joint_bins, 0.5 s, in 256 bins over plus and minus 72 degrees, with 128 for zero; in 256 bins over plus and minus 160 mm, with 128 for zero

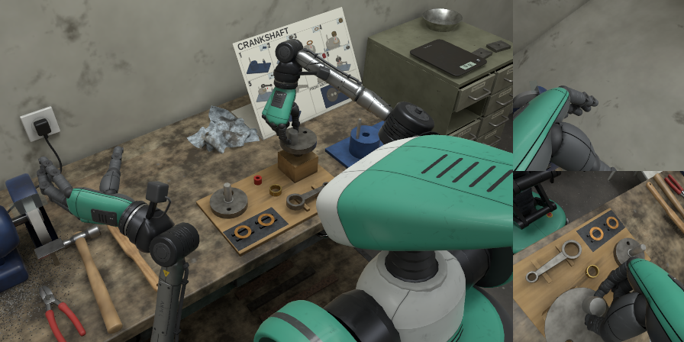R joints 99 29 -65 52 93 -111 -76, 586 -240 153, -1 -34 -94, -24 91 -33, 11, tips 15 30 124, 15 66 125, 7 45 63, -10 43 56, -20 38 54. L joints 42 34 3 140 -2 -78 117, 508 303 422, 94 -31 17, -29 -95 -11, 96, tips 15 12 123, 21 -106 124, 4 -106 125, -13 -107 122, -28 -104 102. Torso joints 219. Base. Camera -171 461 938, 60 -46 -66, -63 -78 -3

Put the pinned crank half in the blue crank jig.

128 129 128 129 128 128 129 0 128 128 128 128 128 128 128 128 128 128 128 128 128 128 128 128 128 128 128 128 128 128 255 128 128 128 128 128 128 128 128 128 128 128 128 128 128 128 128 128 128 128
